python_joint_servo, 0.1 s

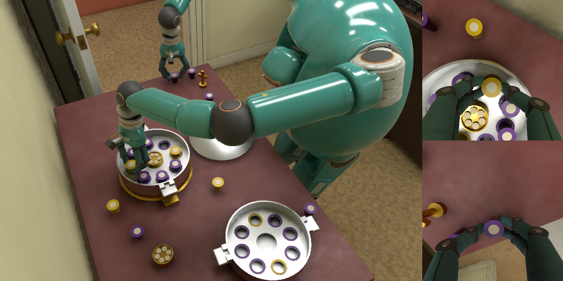R joints 84 73 -99 104 90 -60 55, 425 -312 835, 0 0 -100, 99 -11 0, 25, tips 0 -21 146, 12 21 147, -12 21 147. L joints 89 31 -85 63 -100 76 3, 592 115 870, 17 14 -98, 65 -76 0, 25, tips 0 21 146, 12 -22 147, -12 -20 147. Torso joints 486. Base. Camera 469 762 1680, -11 -65 -75, -99 17 0
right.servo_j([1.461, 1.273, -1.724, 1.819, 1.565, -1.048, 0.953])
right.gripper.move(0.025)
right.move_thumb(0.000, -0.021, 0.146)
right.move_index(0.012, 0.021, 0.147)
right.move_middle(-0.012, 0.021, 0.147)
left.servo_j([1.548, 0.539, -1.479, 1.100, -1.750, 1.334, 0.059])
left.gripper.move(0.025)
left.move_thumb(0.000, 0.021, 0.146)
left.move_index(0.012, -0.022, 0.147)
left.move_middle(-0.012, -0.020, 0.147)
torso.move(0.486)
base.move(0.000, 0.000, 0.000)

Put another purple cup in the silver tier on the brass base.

right.servo_j([1.459, 1.272, -1.724, 1.819, 1.563, -1.045, 0.954])
right.gripper.move(0.010)
right.move_thumb(0.000, -0.018, 0.145)
right.move_index(0.012, 0.018, 0.146)
right.move_middle(-0.012, 0.018, 0.146)
left.servo_j([1.543, 0.536, -1.481, 1.095, -1.753, 1.329, 0.059])
left.move_thumb(0.000, 0.022, 0.146)
left.move_index(0.012, -0.023, 0.147)
left.move_middle(-0.012, -0.021, 0.147)
